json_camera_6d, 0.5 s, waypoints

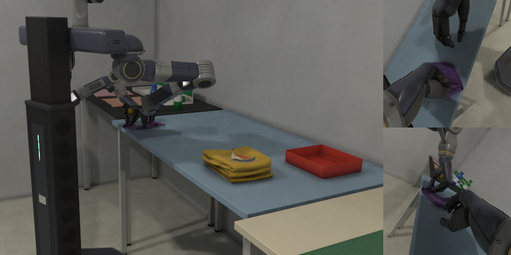R -227 -17 2105, -8 77 63, -12 -64 76, 20, tips 15 29 124, 21 64 125, 4 65 125, -13 65 122, -28 67 109. L -316 -26 2215, -16 95 26, -97 -19 12, 0, tips 14 -40 125, 22 -52 126, 4 -52 126, -13 -52 122, -28 -53 110. Base. Camera 564, 2 -97 -25
{"right": {"position": [-0.227, -0.017, 2.105], "rotation": [-0.989, 0.013, -0.146, -0.120, -0.638, 0.761], "gripper": 0.020, "thumb": [0.015, 0.029, 0.124], "index": [0.021, 0.064, 0.125], "middle": [0.004, 0.065, 0.125], "ring": [-0.013, 0.065, 0.122], "little": [-0.028, 0.067, 0.109]}, "left": {"position": [-0.316, -0.026, 2.215], "rotation": [-0.164, 0.239, -0.957, -0.974, -0.193, 0.119], "gripper": 0.000, "thumb": [0.014, -0.040, 0.125], "index": [0.022, -0.052, 0.126], "middle": [0.004, -0.052, 0.126], "ring": [-0.013, -0.052, 0.122], "little": [-0.028, -0.053, 0.110]}, "base": [0.000, 0.000, 0.000]}

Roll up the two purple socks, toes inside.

{"right": {"position": [-0.227, -0.017, 2.105], "rotation": [-0.989, 0.013, -0.146, -0.120, -0.638, 0.761], "gripper": 0.020, "thumb": [0.015, 0.029, 0.124], "index": [0.021, 0.065, 0.126], "middle": [0.004, 0.065, 0.126], "ring": [-0.013, 0.065, 0.121], "little": [-0.028, 0.066, 0.110]}, "left": {"position": [-0.309, -0.025, 2.214], "rotation": [-0.166, 0.238, -0.957, -0.980, 0.067, 0.186], "gripper": 0.028, "thumb": [0.015, -0.025, 0.124], "index": [0.021, -0.069, 0.125], "middle": [0.004, -0.068, 0.125], "ring": [-0.012, -0.069, 0.121], "little": [-0.028, -0.070, 0.109]}, "base": [0.000, 0.000, 0.000]}
